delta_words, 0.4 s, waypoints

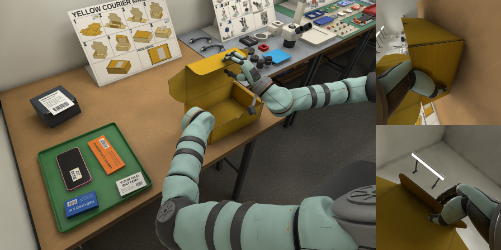R 124 444 690, -72 26 64, -19 -97 17, 26, tips 13 22 104, 17 61 105, 3 61 104. L 23 619 609, -49 71 51, -77 -7 -63, 5, tips 13 -31 104, 18 -48 105, 4 -49 105. Base. Camera 647, 0 72 69, 100 0 0

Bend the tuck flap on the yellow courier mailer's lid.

R right 47 up 38 near 19 tipnear 11 ccw 2 tipright 13 open 8t500494500i500502500m499501501 L left 1 down 5 tipaway 1 tipleft 1 close 5t502490497i500506498m500501500 B500500500
